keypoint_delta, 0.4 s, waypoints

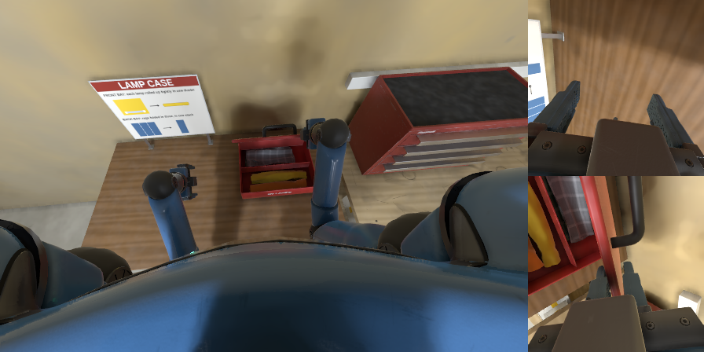R 161 524 446, -7 76 64, -8 -65 76, 22. L -279 613 290, -5 88 46, 9 47 -88, 94. Base. Head -6 63. Camera 834, 0 89 46, 100 0 0

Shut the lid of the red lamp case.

R504531466498495508499499500 L500500500 B500500500
